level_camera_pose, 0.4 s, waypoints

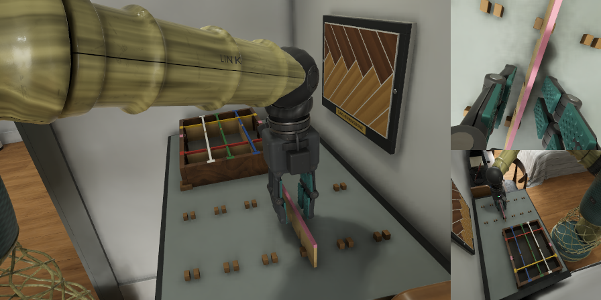R 75 351 444, 0 100 0, 99 0 14, 35. Camera 410, -6 45 89, 99 13 0
R519588361500600500599500514035

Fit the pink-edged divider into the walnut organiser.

R519588361500600500599500514002
